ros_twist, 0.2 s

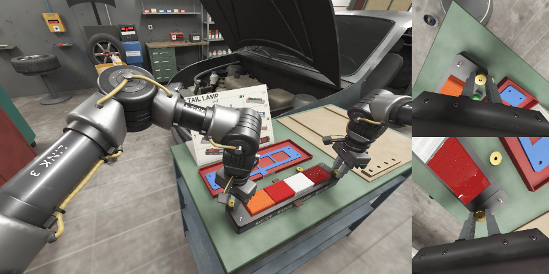R 645 -429 65, 0 0 -100, 100 8 0, 23. L 464 -33 65, 0 0 -100, 58 81 0, 23. Base. Camera 137 10 556, 80 10 -59, 12 -99 0

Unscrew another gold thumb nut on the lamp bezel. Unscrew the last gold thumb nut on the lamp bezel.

right_twist: {linear: {x: 0.000, y: 0.000, z: 0.000}, angular: {x: 0.00, y: 0.00, z: -0.02}}
right_gripper: {position: 0.034}
left_twist: {linear: {x: 0.000, y: 0.000, z: 0.000}, angular: {x: 0.00, y: 0.00, z: -0.01}}
left_gripper: {position: 0.034}
cmd_vel: {linear: {x: 0.000, y: 0.000}, angular: {z: 0.00}}
